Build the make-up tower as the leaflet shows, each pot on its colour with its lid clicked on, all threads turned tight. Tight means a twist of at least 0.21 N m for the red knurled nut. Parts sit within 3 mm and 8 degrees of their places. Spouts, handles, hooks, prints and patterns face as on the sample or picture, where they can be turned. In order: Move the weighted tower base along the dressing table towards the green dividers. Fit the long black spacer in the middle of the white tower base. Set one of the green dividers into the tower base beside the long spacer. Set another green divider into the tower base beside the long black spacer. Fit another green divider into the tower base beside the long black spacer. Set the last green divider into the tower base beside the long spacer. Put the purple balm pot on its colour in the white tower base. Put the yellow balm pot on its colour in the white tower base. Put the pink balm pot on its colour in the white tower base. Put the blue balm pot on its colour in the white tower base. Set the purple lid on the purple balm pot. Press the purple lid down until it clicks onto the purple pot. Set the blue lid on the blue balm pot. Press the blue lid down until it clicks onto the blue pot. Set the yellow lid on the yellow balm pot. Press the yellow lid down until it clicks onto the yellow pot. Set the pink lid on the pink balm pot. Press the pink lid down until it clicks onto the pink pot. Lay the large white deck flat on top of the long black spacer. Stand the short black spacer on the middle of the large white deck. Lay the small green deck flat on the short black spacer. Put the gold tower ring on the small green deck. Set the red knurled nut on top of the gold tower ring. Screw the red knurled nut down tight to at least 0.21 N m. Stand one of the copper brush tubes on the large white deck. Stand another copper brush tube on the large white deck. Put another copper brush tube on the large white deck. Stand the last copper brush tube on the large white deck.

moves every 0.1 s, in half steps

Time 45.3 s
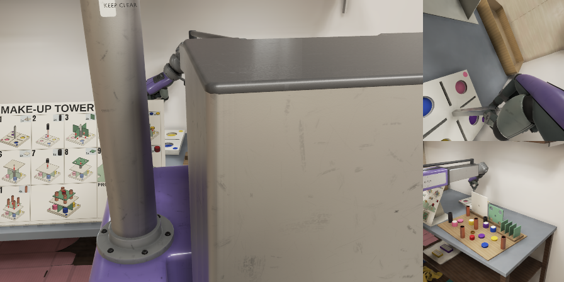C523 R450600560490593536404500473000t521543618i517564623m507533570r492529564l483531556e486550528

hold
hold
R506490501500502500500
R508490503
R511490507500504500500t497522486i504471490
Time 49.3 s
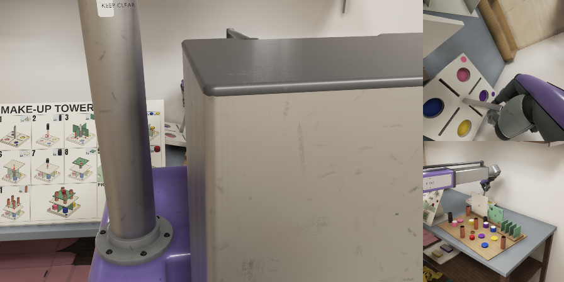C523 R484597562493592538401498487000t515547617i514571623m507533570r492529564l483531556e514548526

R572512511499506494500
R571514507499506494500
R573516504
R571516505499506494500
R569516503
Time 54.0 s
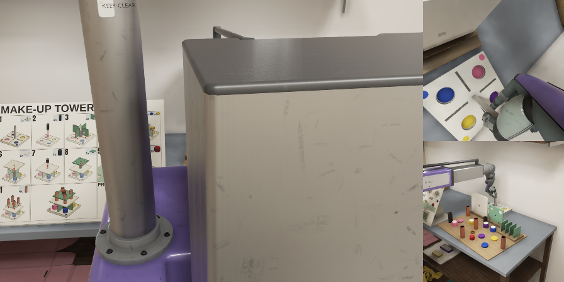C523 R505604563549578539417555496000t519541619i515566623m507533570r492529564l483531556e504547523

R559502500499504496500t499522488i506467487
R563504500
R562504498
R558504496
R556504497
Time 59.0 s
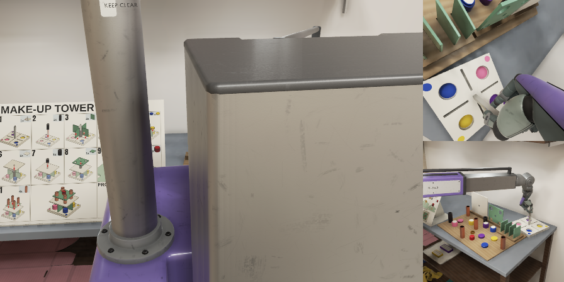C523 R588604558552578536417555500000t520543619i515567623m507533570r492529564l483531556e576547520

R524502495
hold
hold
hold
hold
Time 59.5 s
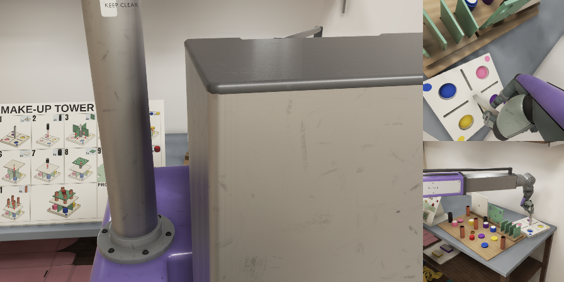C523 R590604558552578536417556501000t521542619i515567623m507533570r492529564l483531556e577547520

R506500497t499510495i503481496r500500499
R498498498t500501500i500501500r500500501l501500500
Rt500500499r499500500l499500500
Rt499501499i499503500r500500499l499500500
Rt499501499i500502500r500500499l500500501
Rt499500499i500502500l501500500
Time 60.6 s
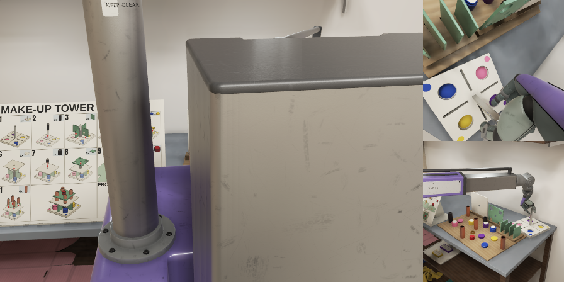C523 R589604558553577535418557501015t516525621i515575623m507534579r491530572l483531562e576547520

R498498498i500497500m500502505r500502504l500501507
Ri500497500m500501503r500501503l500501505
R497498496m500501503r500501503
Rm499501503
R500498498m500501503l500500502
hold
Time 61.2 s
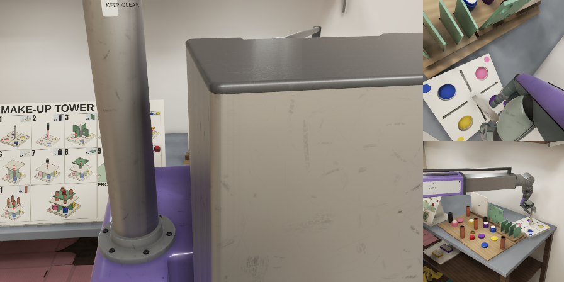C523 R589604557553577535418557501015t515524622i515571623m506536586r491531578l482532570e575547520

R498490498
R498476498
R494458499l500501501
R492442499
R492426499
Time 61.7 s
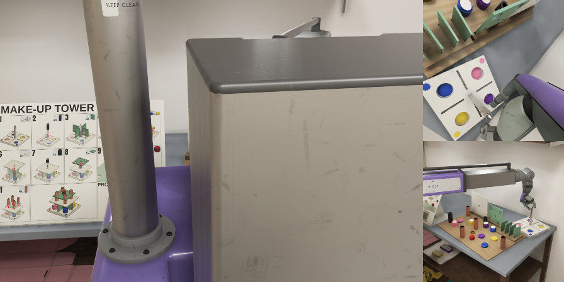C523 R588597558553577535418557501015t515524622i515571623m507536587r491531579l482532570e574540520

R492414497500502502500
R485418494503510510500
R478440489509524521500
R474464483514540532500
R469478478515550538500
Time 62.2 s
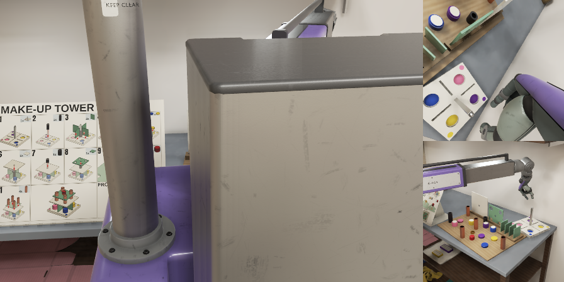C523 R582580555547583531412542522015t515524622i515571623m507536587r491531579l482532571e574527515

R465488476513556541500
R465490476511558541500
R465490476511560539500
R467490476509560537500
R465490476505562536500
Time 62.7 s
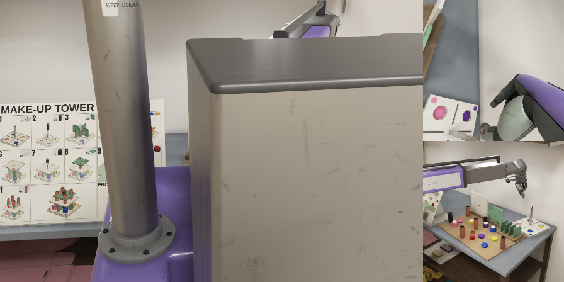C523 R573578549529594519427509568015t515524622i515571623m507536587r491531579l482532571e572528502

R465490476502562534500
R463490477500564532500
R465490476498566531500
R465490476494566529500
R467490478492564527500
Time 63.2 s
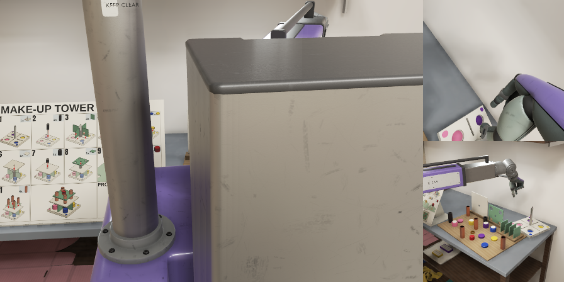C523 R563576543509599505475497597015t515524622i515571623m507536587r491531579l482532571e562528491

R471492482493554521500
R480494485494540515500
R487496492495524509500
hold
R500498498
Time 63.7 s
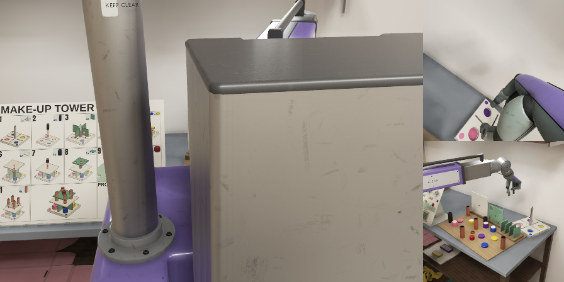C523 R559575541500600500500500600015t515524622i515571623m507536587r491531579l482532571e555527489

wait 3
Rt500497501i500505500m499502504
Rt500486502i503516500m498513520
Rt500476502i505523499m498538534
Rt500474500i505523497m500560531
Rt500478498i506519496m501551518
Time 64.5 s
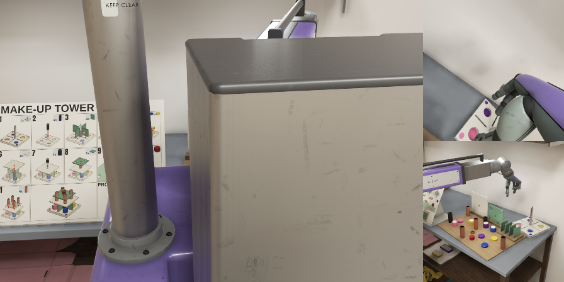C523 R559575541500600500500500600050t515508624i518588623m504557613r491531579l482532571e555527489

Rm502535504
Rt500493499i503506498m501516499
hold
Rt500499500
R498498498
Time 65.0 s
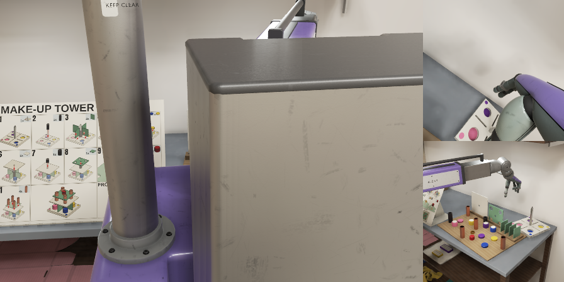C523 R559575541500600500500500600093t515490622i523603619m506605623r491531579l482532571e555527489

B500499500
R496498499 B500498500
R496498499 B500497500
R494498499 B500497500
R492498497 B500496500
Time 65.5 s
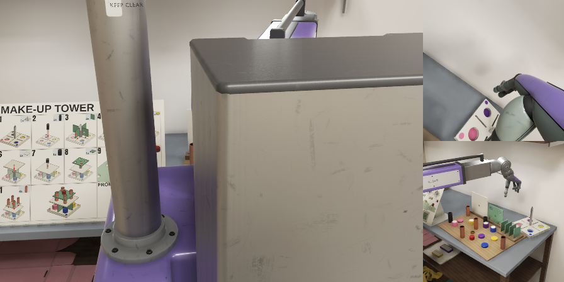C523 R559575541500600500500500600093t515490622i523603619m506605623r491531579l482532571e555527489

R492498497 B499496500
R490498497 B499495500
R488498498 B500494500
R488500498 B500493500
R488500498 B499493500
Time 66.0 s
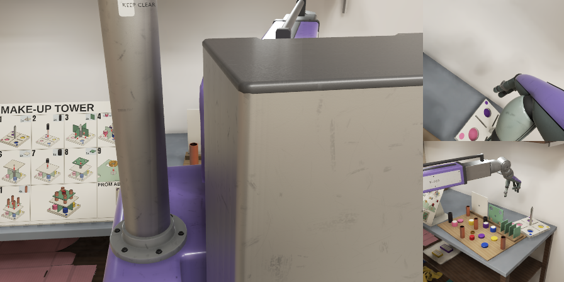C523 R559575541500600500500500600093t515490622i523603619m506605623r491531579l482532571e555527489

R483498496 B499492500
R481498496 B500492500
R482498498 B500491500
R480498499 B499490500
R479498497 B499490500
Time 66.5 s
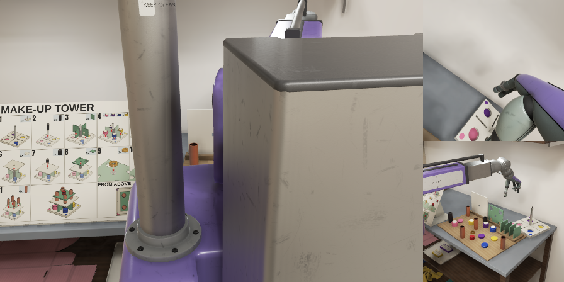C523 R559575541500600500500500600093t515490622i523603619m506605623r491531579l482532571e556527489

R479498497 B499489500
R477498497 B499489500
R475498497 B499488500
R473498495 B499487500
R473500497 B499487500
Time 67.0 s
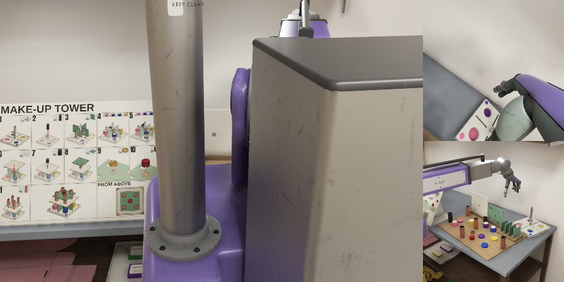C523 R559575540500600500500500600093t515490622i523603619m506605623r491531579l482532571e557527488

R473500497 B499487500
R471498496 B499486500
R471498496 B499485500
R469498496 B499485500
R467498498 B499485500
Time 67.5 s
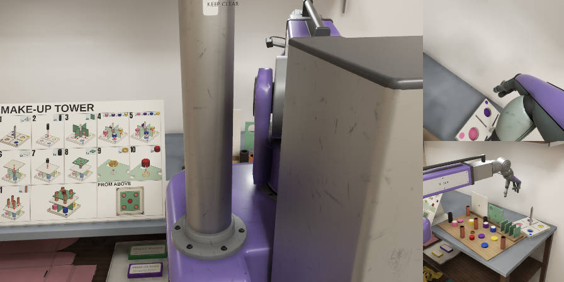C523 R559575540500600500500500600093t515490622i523603619m506605623r491531579l482532571e558527488

R467498496 B499485500
R467498496 B499484500
R467498496 B499484500
R467498496 B499483500
R465498497 B499483500
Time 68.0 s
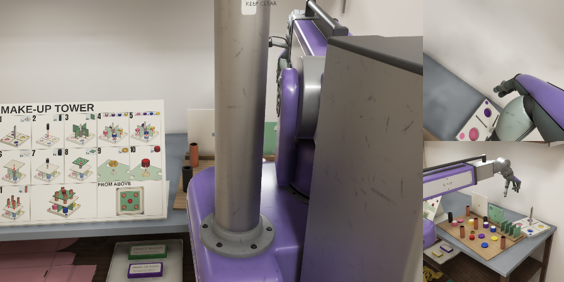C523 R558575541500600500500500600093t515490622i523603619m506605623r491531579l482532571e559527488

R467498496 B499483500
R465498497 B499483500
R463498495 B499483500
R463498495 B499482500
R463498497 B499482500
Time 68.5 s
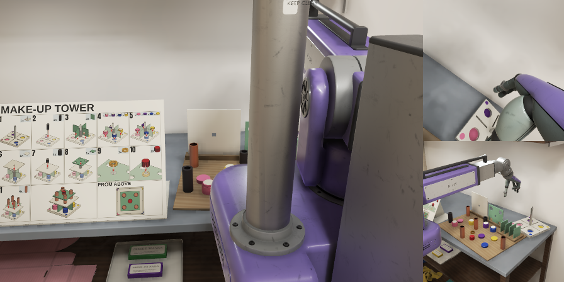C523 R558575541500600500500500600093t515490622i523603619m506605623r491531579l482532571e561527488

R465500497 B499482501
R463500497 B498482500
R463498495 B498482500
R465498495 B499482500
R463498495 B499482500
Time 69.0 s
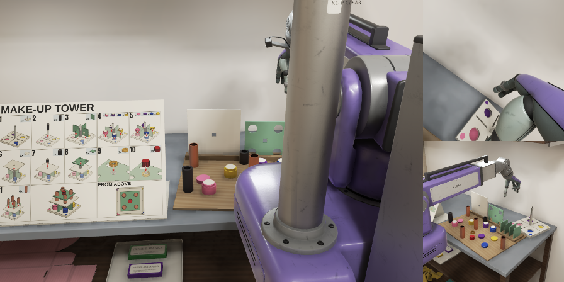C523 R558575540500600500500500600093t515490622i523603619m506605623r491531579l482532571e562527488

R463500497 B499482500
R463498497 B499482500
R463498497 B499482500
R465498496 B498482500
R463498495 B498482500
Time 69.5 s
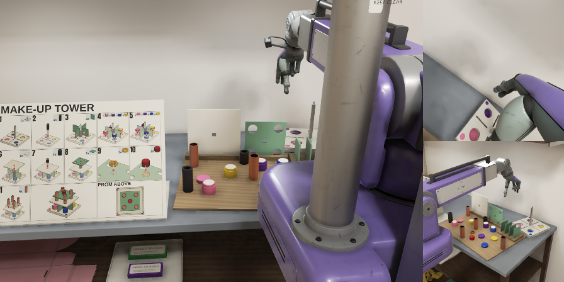C523 R558575541500600500500500600093t515490622i523603619m506605623r491531579l482532571e564527488

R465498495 B499482500
R465498496 B499482500
R467498498 B499483500
R465498497 B499483500
R465498495 B499484500
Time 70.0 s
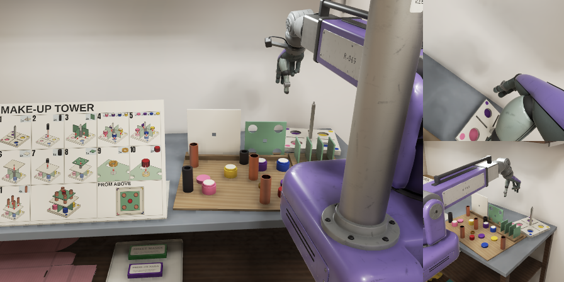C523 R558575541500600500500500600093t515490622i523603619m506605623r491531579l482532571e566527488

R467498496 B499484500
R467498496 B499484500
R469498496 B499484500
R469498496 B499484500
R471498496 B499485500
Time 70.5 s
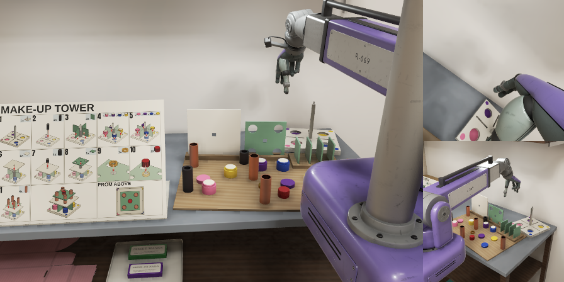C523 R558575541500600500500500600093t515490622i523603619m506605623r491531579l482532571e567527488

R471498498 B499485500
R471498496 B499486500
R473498495 B499486500
R475498497 B499487500
R475498497 B499487500
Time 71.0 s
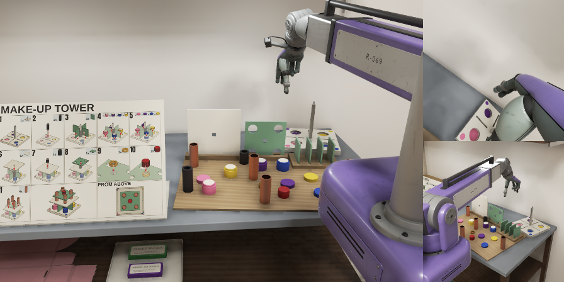C523 R558575541500600500500500600093t515490622i523603619m506605623r491531579l482532571e568527489

R475498497 B499488500
R477498497 B499488500
R477498497 B499489501
R479498497 B499490501
R481498496 B499490500
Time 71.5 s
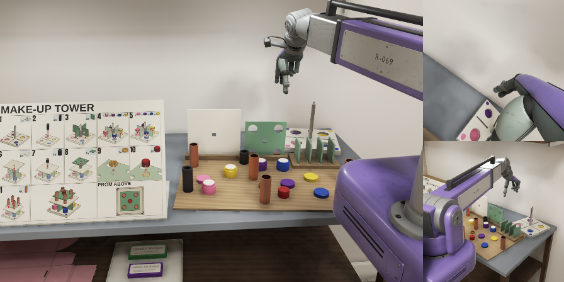C523 R557575540500600500500500600093t515490622i523603619m506605623r491531579l482532571e569527489

R484498498 B499490499
R484498498 B499491500
R484498498 B500492500
R485498496 B500493500
R490500497 B500493500
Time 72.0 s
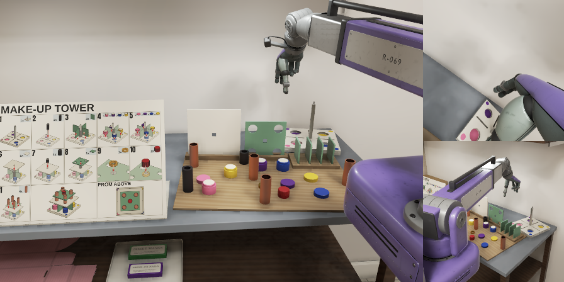C523 R557575541500600500500500600093t515490622i523603619m506605623r491531579l482532571e570527489

R490498497 B499494500
R492498499 B499495500
R492498497 B500495500
R494498497 B500496500
R496498499 B500496500
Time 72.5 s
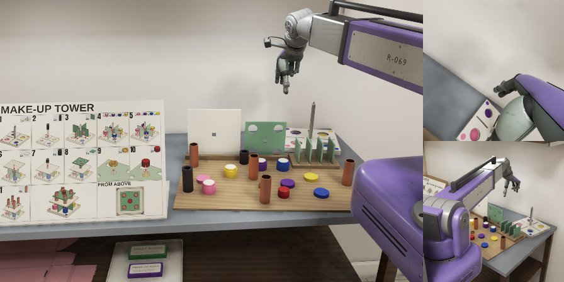C523 R557575541500600500500500600093t515490622i523603619m506605623r491531579l482532571e570527489

R496498499
R498498498 B500498500
R498498498
hold
hold
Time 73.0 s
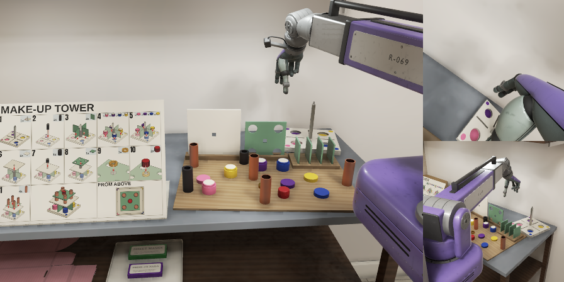C523 R557575540500600500500500600093t515490622i523603619m506605623r491531579l482532571e570527489

hold
R490496487t500503500i500498501m500497500
R472494473t500506500i500495502m500494500
R445494449t500509500i500492503m500491500
R424494427t500510500i500490503m500489500
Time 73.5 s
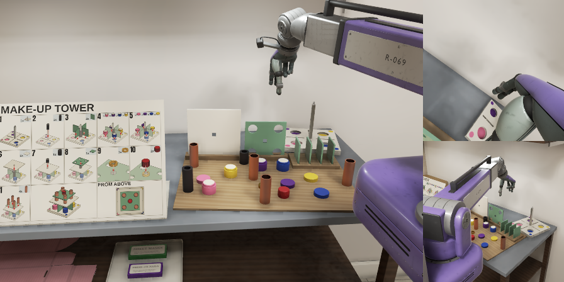C523 R551575536500600500500500600089t515496622i523599621m506600623r491531579l482532571e565526485

R408496411t500511500i500489502m500489500
R401496408t500511500i500489502m500488500
R397498407t500511500i500489501m500488500
R397498407t500509500i500489500m500488500
R401498408498502500500t500506500i500491500m500495500
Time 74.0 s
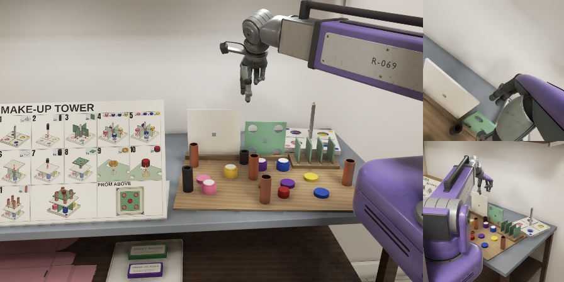C523 R523574510500600500500500600053t515512622i523580623m506580623r491531579l482532571e545526465

R401502408t500505500i500498500m500495500
R399508406t500505500i500498500m500497500
R399518406500500502500t500497500i500498500
R401532410t500502499i500494499m500495499r500499497l501500498
R406548415t500499500i500501500m500499500r500500499l501500500
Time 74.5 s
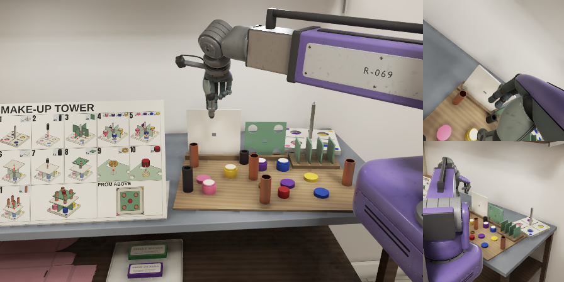C523 R497579487500600501501499600045t515516622i523575623m506575623r491531578l482532570e523530445

R418570426t500504500i501500500l500500501
R429588435t500501500i501500500m501500500
R449604452t500508498i500495499m500496499r500499498l500500499
R468606470t500502500i499500500m500501500r500499500l501500500
R484586484r500499500
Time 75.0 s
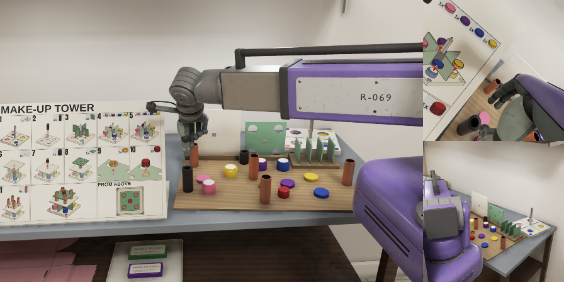C523 R483604474500600501501499600039t515521621i523574623m506574622r491531578l482532570e509548434

R495558493r500500501
R502526498i500501500
hold
hold
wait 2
R502498502
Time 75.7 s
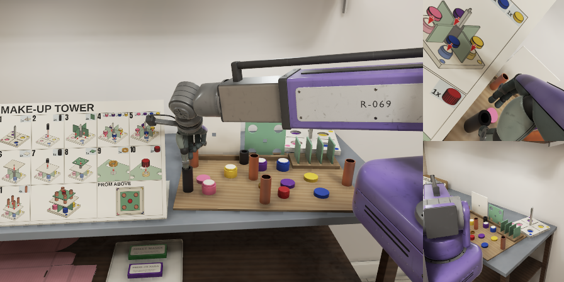C523 R483609474500600500501500600042t515519622i523576623m506576623r491531579l482532570e508555434

R504498501
R504498501
hold
hold
R502512500
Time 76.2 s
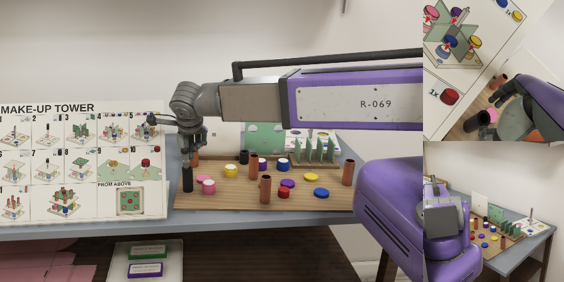C523 R483609474500600500501500600042t515519622i523576623m506576623r491531579l482532570e508555434

R504524499t500502500i500499500m500498500
R504528499t500506500i500496500m500495500
R502522500
R502514500t500505500i500496500m500495500
Rt500504500i500496500m500495500
